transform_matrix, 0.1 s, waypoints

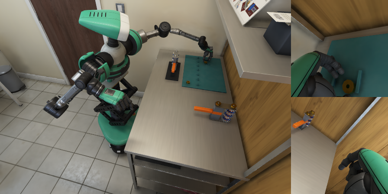R 413 -366 256, 29 8 -95, 92 25 31, 39, tips 15 10 125, 16 84 126, 7 44 74, -10 40 66, -21 39 59. L 622 632 45, 0 -2 -100, -57 -82 1, 42, tips 15 -18 124, 24 -75 125, 6 -75 125, -9 -40 66, -21 -39 60. Base. Camera 741 -727 815, -35 61 -71, 87 49 -1
right matrix: -0.260 0.919 0.295 0.413 0.966 0.246 0.085 -0.366 0.006 0.307 -0.952 0.256; gripper: 0.039; thumb: 0.015 0.010 0.125; index: 0.016 0.084 0.126; middle: 0.007 0.044 0.074; ring: -0.010 0.040 0.066; little: -0.021 0.039 0.059
left matrix: 0.819 -0.574 0.003 0.622 -0.574 -0.819 -0.017 0.632 0.012 0.012 -1.000 0.045; gripper: 0.042; thumb: 0.015 -0.018 0.124; index: 0.024 -0.075 0.125; middle: 0.006 -0.075 0.125; ring: -0.009 -0.040 0.066; little: -0.021 -0.039 0.060
base: 0.000 0.000 0.000

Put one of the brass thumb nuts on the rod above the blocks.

right gripper: 0.041; thumb: 0.014 0.009 0.124
left matrix: 0.814 -0.580 0.013 0.624 -0.580 -0.814 -0.015 0.630 0.019 0.005 -1.000 0.029; gripper: 0.041; thumb: 0.015 -0.019 0.124; ring: -0.010 -0.041 0.066
